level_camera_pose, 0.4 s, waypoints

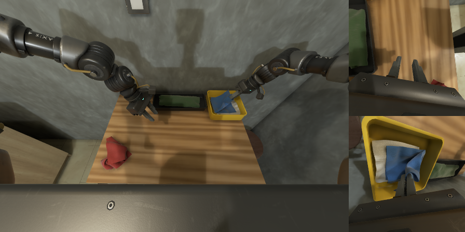R 336 515 490, -46 88 7, -83 -40 -39, 3. L -98 448 315, 42 90 -9, -33 6 -94, 30. Base. Head 0 55. Camera 603, 0 82 57, 100 0 0
R584629372454588507417460461003 L476612329542590491467506406030 B500500500 E500500

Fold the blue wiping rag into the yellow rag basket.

R582625372451587512429468437000
